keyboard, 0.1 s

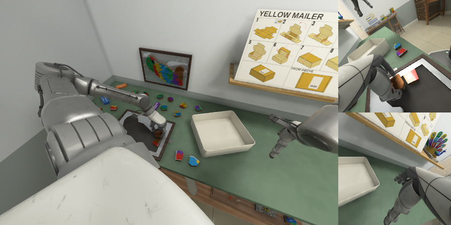R 405 415 226, 0 100 0, 77 0 64, 104, tips 9 -10 133, 25 112 135, 7 113 135, -11 113 131. L -64 640 419, -4 99 -11, -93 0 36, 26, tips 14 -21 134, 16 -79 136, 7 -48 70, -11 -46 62. Base. Head 50 47. Camera 689, 0 73 68, 100 0 0

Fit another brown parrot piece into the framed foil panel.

L> f5 x15
